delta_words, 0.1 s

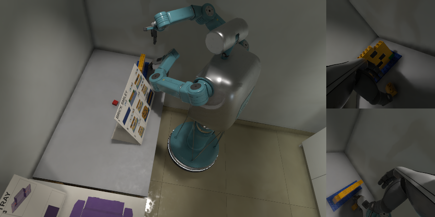R 36 838 1063, 0 100 1, -14 -1 99, 52, tips 15 13 125, 21 80 125, 4 80 125. L 77 1172 1126, -1 100 1, 98 1 -19, 54, tips 15 -12 125, 22 -81 126, 4 -81 125. Base. Camera 1232, 9 83 55, 99 -11 0

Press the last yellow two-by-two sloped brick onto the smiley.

R down 1 tipaway 0 open 1t500500500i500500500m500500500 L down 7 tipaway 0 close 2t500498500i499503500m500502500
